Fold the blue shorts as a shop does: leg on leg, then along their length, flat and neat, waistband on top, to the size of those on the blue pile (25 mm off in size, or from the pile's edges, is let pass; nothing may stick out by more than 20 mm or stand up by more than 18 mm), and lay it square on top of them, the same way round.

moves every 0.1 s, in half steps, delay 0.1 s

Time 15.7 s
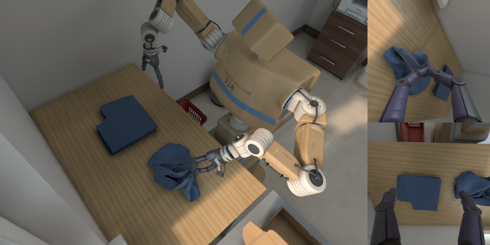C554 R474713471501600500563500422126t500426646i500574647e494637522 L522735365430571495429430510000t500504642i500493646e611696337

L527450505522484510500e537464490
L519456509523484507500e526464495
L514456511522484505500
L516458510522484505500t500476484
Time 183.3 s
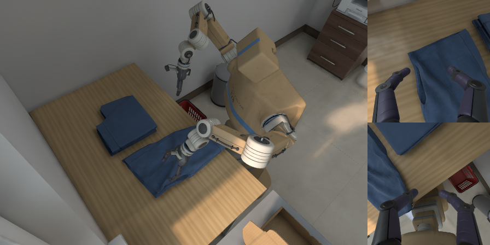C554 R504746483487599490501511599044t500469646i500530647e531673543 L494763378448584482463497593080t500549646i500452646e573689361

L518454516503470497500e494466549
L519456518502472495500e497460556
L518458516502474495500e501462555
L513472509501482497500e500478533
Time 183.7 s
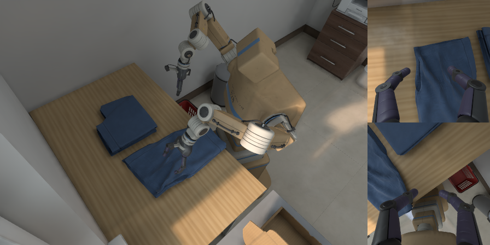C554 R504746483487599490501511599044t500469646i500530647e531673543 L498754381456586474444496582080t500549646i500452646e573682371

Le498494514
hold
hold
B500500501
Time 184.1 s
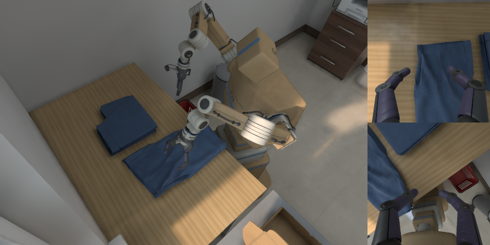C554 R504746483487599489501511599044t500469646i500530647e530673543 L500750382459587471437496578080t500549646i500452646e573678375

B498498509
B496495524
B493492540
B490489553
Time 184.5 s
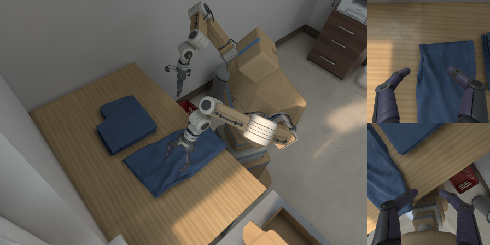C554 R505746481487599489498511599044t500469646i500530647e529673542 L503750380460587470435496576080t500549646i500452646e577678375

B488487564
B488486570
B488486569
B488487564
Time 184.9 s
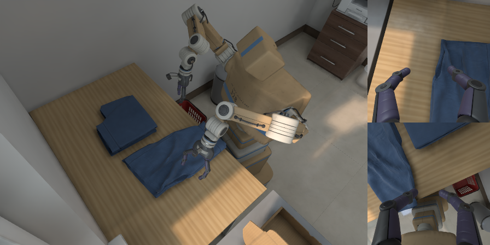C554 R508745469489599487480511597044t500469646i500530647e520673533 L524750369466586463422496563080t500549646i500452646e597678377

B490489553
B493492541
B496495524
hold
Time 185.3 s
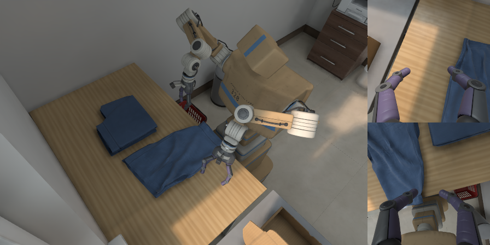C554 R512746459491599485465511593044t500469646i500530647e514673524 L544750363472586458413496550080t500549646i500452646e615679383

hold
hold
hold
hold
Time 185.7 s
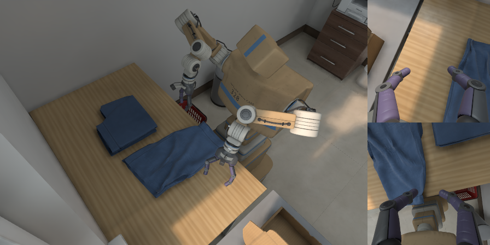C554 R512746458492599485463511592044t500469646i500530647e513673523 L546750362473587458412496548080t500549646i500452646e617679384

R503492501 L503490501
R503480501e490496492 L503478501e494496492
R503464503e484486490 L503464501e494486487
R501454502e489474490 L503454501e493476490
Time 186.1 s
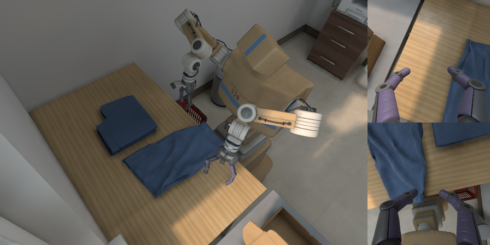C554 R512743458492599485463511592044t500469646i500530647e513673523 L546747363473587458413496548080t500549646i500452646e617678383

R503446501e496468491 L503446503e496470495
R503446501e496466491 L501446502e495468498
R503454503e496468491 L501454502e495468498
R501458502e494468492 L501458502e495470498
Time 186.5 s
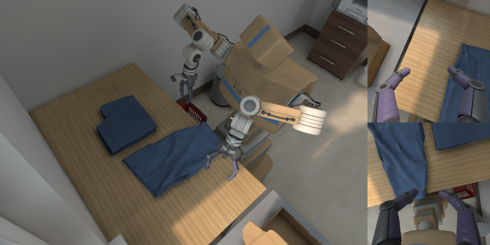C554 R512733458492599485463511592044t500469646i500530647e512666522 L546738363473586458413496548080t500549646i500452646e617671382

R500454500e497466493 L503454501e497466497
R503456501e497466493 L503456501e497468497
R503456501e499464494 L501456502e495468498
R501456502e500462496 L501456502e495468498
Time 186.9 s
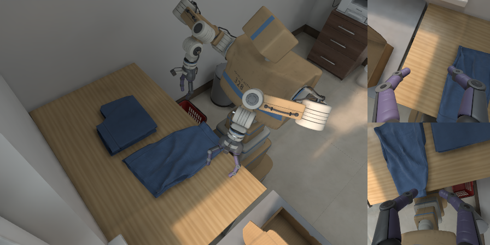C554 R512723458492599485463511592044t500469646i500530647e511658521 L546728363473587458413496548080t500549646i500452646e616664381

R501456502e500460496 L503456501e495468498
R503458501e500462496 L503456501e494470496
R503460501e500462496 L503462501e494470496
R503472501e497468497 L501474502e494474496
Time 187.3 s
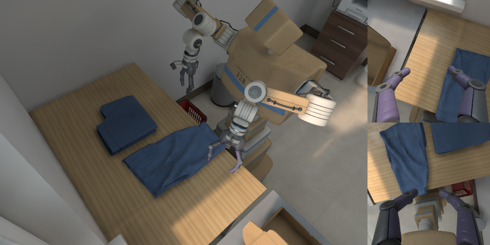C554 R512714458492599485463511592044t500469646i500530647e511650521 L546719362473587458413496548080t500549646i500452646e616656381

hold
hold
hold
hold
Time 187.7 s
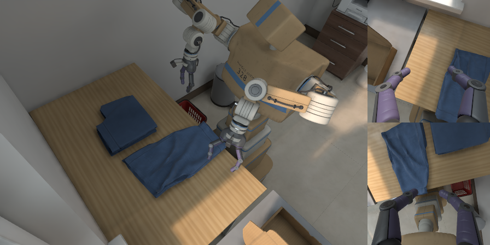C554 R512712458492599485463511592044t500469646i500530647e510645521 L546717362473587458412496548080t500549646i500452646e615653380

hold
R514518502497512499500t500499500i500501500e496504502 L511516524506490504500t500499500i500502500e499496503
R524542500494524496500i500502500e494504505 L519536546512480508500e501492506
R531554501493530494500t500499500e495504504 L522546558517474508500t500495500i500508500e498492510
R531552501493530494500t500498500e491510500 L522546558517476508500t500498500i500501500e496494511
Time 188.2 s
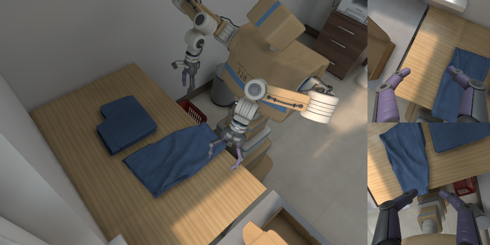C554 R515717457491598484471513595046t500468646i500531647e510646521 L547721367473588460409492542078t500548646i500453646e616652381

R531552501492528493500e485520491 L522548556517476508500t500493500i500511500e494494511
R530550499492528493500i500502500 L521548554517476508500t500502500i500499500e492494510
R529550500491530495500 L522548556517474508500t500501500e488504503
R529550500491530495500t500499500 L522546556517474508500t500501500i500496500e485516496
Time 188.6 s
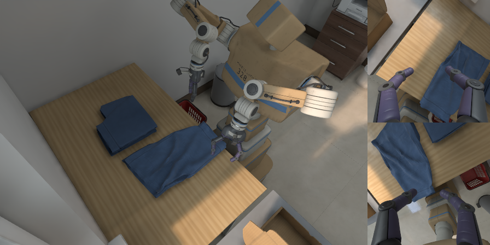C554 R521729457492598481493518598049t500467646i500532647e508649520 L551732379475590465404482523066t500543646i500460646e615650383

R531552501493528494500 L522546556517474508500e483524492
R530552499493528494500t500498500i500502500 L522548556518476509500t500499500i500501500e481526493
R530552499493530494500 L522548556518476509500t500496500i500508500
R531552501493530494500t500498500 L522548556519474507500t500499500i500501500
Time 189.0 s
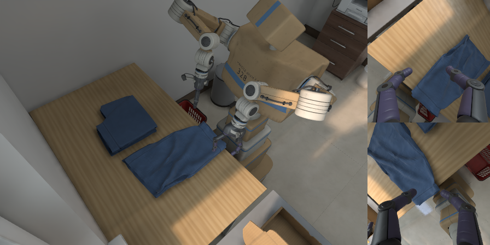C554 R527740457491597478515523596051t500466646i500533647e505654515 L556743391475593472403474502071t500545646i500457646e611654383

R531552501493528494500 L522548556517474508500t500492499i500510499
R530552499493530494500i500502500 L522548556517476508500t500499500i500498500
R530550499493530494500t500499500 L523546555517476508500i500498500
R531552501491530495500t500499500 L524548557517474508500t500501501i500497501
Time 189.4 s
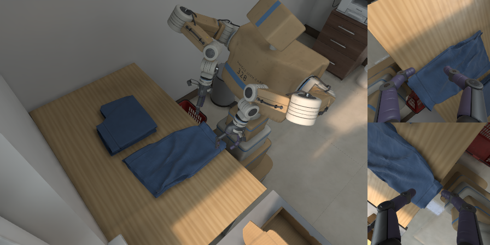C554 R533752456490596475536527589054t500464646i500535647e505661506 L560754403474594478407470481059t500539645i500464646e606660383

R531552501491530495500 L522548558517474508500i500499500
R529552500493528494500t500498500i500501500 L522548556517476508500t500499500i500501500
R530552499493528494500 L522548556518476509500t500495499i500507499
R530550499493528494500t500498500i500502500 L521548554518476509500t500499500i500501500
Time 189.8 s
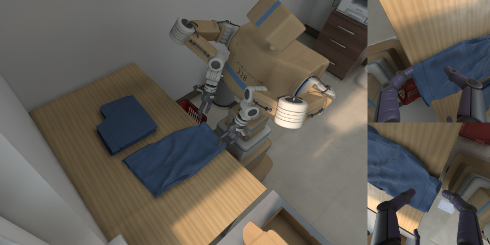C554 R539764456488595472556529578056t500463646i500536647e508669496 L564764415472595485414468461063t500540646i500460647e598668386

R530550499493530494500e527540452 L523548555517476508500t500495499i500507499e465542529
R529548500493528494500 L523544553514476507500t500501500i500498500
R519528502495516498500 L513526534509484505500
hold
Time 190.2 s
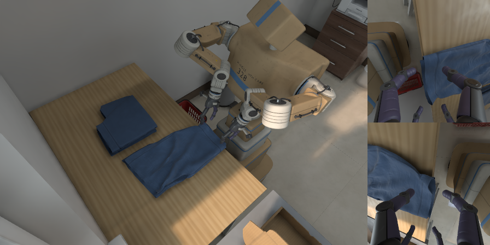C554 R545775456486595471572530562059t500462646i500538647e514678485 L568775427468594490425469442054t500536646i500465646e590677392

L503498501
hold
R503498501
R500500500498500501500t500499500i500501500 L500498500501502502500t500501500i500499500
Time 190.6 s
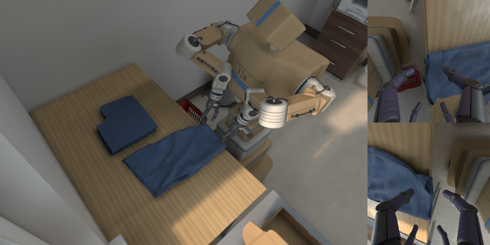C554 R546776456485594470574531560060t500461646i500538647e515679484 L569776428467594491427469440059t500538646i500462646e589678393

R497510499490498502500 L497508497500502509500
R496520495483496506500t500498500i500502500 L494522496497504517500t500502500i500498500
R493526494481496507500 L492526497497506521500
R495526494479496507500t500498500i500503500 L491526495497506523500t500502500i500497500
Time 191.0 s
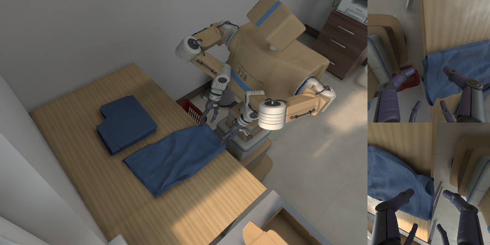C554 R545779455484592464572536559061t500461646i500538647e515682483 L567779428462592491428464441061t500539646i500462646e589681393

R495526494479496507500i500502500 L491526495497506523500
R496526495481496507500 L494526496498506521500
R497522499487496506500 L497522499497504512500
R501518502 L500518500498500505500
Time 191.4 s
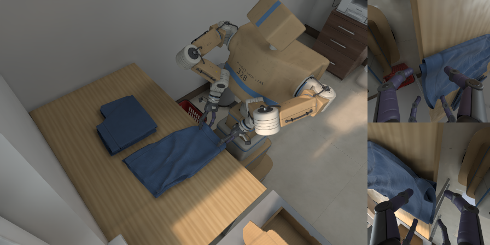C554 R543785453481585451568548555065t500459646i500541647e515692481 L565785427447584492432452445065t500541646i500459646e587691393

R501518502498500501500 L501516502
R503518501 L503518501
R503516501 L503518501
R503514503t500501500i500499500 L503516503t500499500i500501500
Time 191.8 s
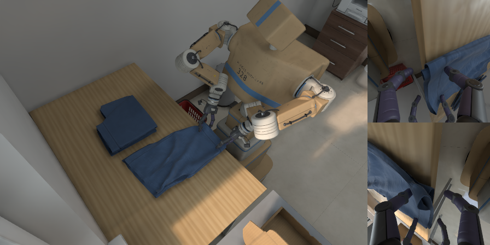C554 R543790453480583448567550554065t500459646i500541647e514697482 L564789426445583491433450446065t500541646i500459646e588696393

R504508505t500508499i500489498 L504506505t500492499i500511499
R507498506t500505500i500495500 L508498507t500495500i500505500
R510496508t500512499i500485498 L510496508t500491499i500511499
R510496508t500501500i500500501 L510496508t500480497i500524495
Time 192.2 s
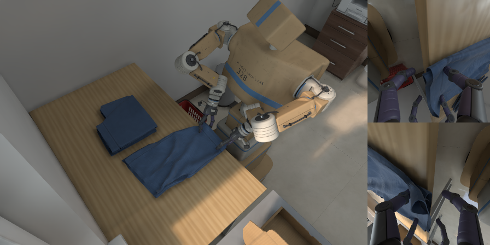C554 R543792453480583448567550554057t500461646i500534646e514700482 L565791426445583491433450446057t500538645i500465646e588699393

R510494508t500512498i500483497 L510494507t500495500i500506500
R510494508t500502500i500499500 L510496508t500484497i500519495
R510494507t500513498i500483496 L511498510t500500501i500490503
R510496507t500500501i500501501 L510496508t500500501i500497502
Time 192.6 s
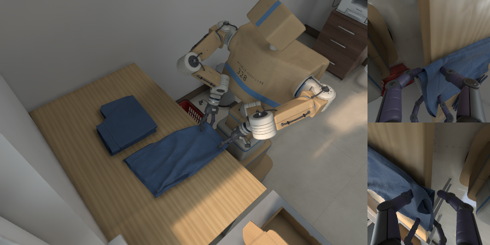C554 R544791454480583448567550554041t500466645i500524645e517700480 L566791427445583491433449446036t500531645i500479644e586699395

R510494507t500510498i500488497 L512496508t500499501i500490503
R510494507t500503500i500500501 L510494508t500495500i500498501
Rt500515496i500483494 L507494506
R503496503t500525491i500471486 L503494501t500495500i500503501
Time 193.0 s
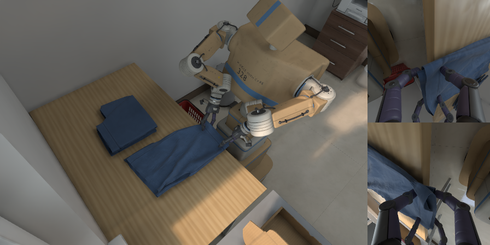C554 R546790455480583448567550554029t500471645i500517644e519699478 L567790429445583491433450446040t500531646i500474646e585699398

R500494500t500532487i500463478 L500496500t500495500
R500494500t500526489i500473484 L500496500t500495500i500505500
R501496502t500518493i500485493 L500494500t500495500
R501496502t500513496i500490497 L500494500t500493498i500510497
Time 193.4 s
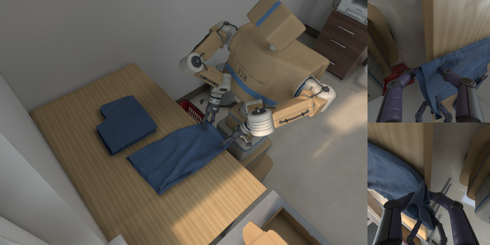C554 R545790455480583448567550554000t500483642i500500637e519698479 L567790428445583491433450445033t500526646i500477647e585698398

R500496500t500512497i500491498 L497494499t500480492i500529487
R499496498t500515495i500487495 L497494499t500469485i500542475
R497496499t500521491i500480489 L499494498t500469484i500539474
R497496499t500525487i500475484 L503496501i500529481
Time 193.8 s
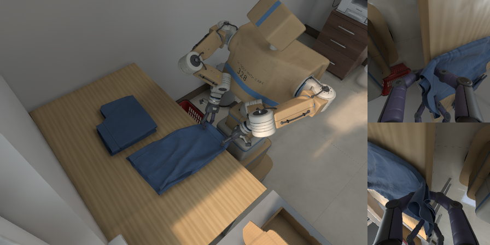C554 R545789454480583448567550554001t500483644i500500639e518698479 L566789428445583491433450446002t500515643i500496640e586697396

R500494500t500526486i500474483 L503496501t500473486i500529481
R500494500t500528485i500472481 L503496501t500473485i500530480
R500494500t500529484i500470479 L503496501i500531479
R500492500 L503494501t500473485
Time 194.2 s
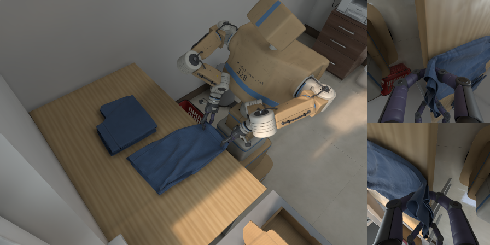C554 R544789454480583448567550555000t500484644i500500640e516697480 L566788427445583491433450446001t500514643i500496640e586696395

Ri500469478 L501494502
R503494501t500529483 L501494502t500472484
R503494501 L501494502
R501492502 L503494501i500532478
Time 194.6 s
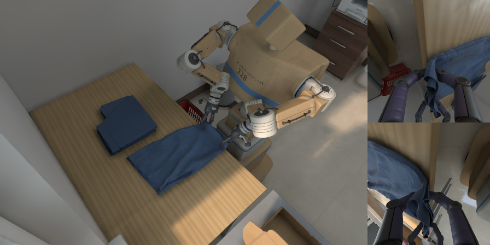C554 R544788453480583448567550555000t500484644i500500640e516696481 L565788427445583491433450445001t500514643i500496640e586696395

R501494502 L503494501
hold
R503498501
hold
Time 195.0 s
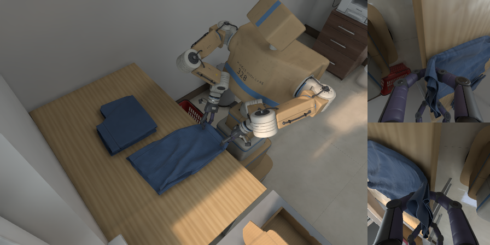C554 R544787453480583448567550554000t500484644i500500640e516696481 L565787427445583491433450445001t500514643i500496640e587695394

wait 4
R504496500
hold
hold
R503498503
hold
hold
hold
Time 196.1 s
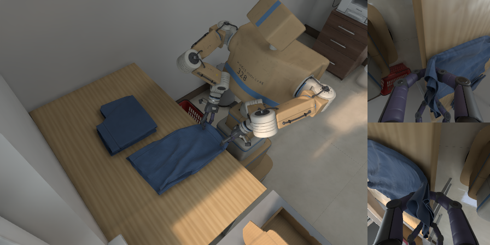C554 R544787453480583448567550554000t500484644i500500640e516696480 L565787427445583491433450445001t500514643i500496640e587695394

hold
R499486498e498484505 L497486499
R494476496 L494476496
R493472494 L493472494
R490468493 L492468493e511468482
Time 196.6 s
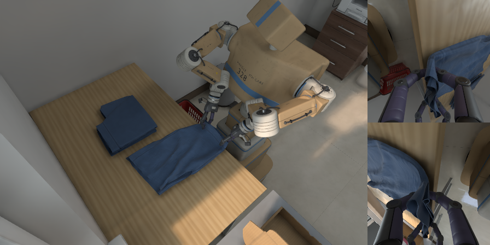C554 R543784452480583448567550554000t500484644i500500640e516693481 L564784426445583491433450445001t500514643i500496640e587693393

R484450490501500502500 L486452489e521450475
R476430482 L478430481e532430465
R475420479 L473420479
R472418478498500501500 L472418478
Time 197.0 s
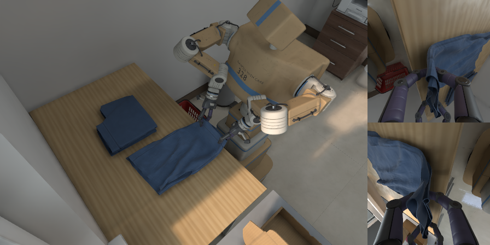C554 R538773449480583449567550555000t500484644i500500640e512683485 L560773422445583491433450445001t500514643i500496640e591682389

R472418478 L472418478499500503500
R473422479 L472420478
R472420478499500503500 L472420478
R472420478 L472420478498500501500
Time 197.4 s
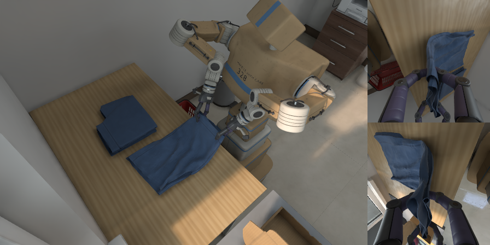C554 R532756444479583448567551554000t500484644i500500640e507669496 L553756417444583491433449446001t500514643i500496640e601668382

R472420478498500501500e495456551 L474420477
R472420478498500501500 L472420478
R472420478 L472420478499500503500
R472418478498500501500 L472418478e537464498
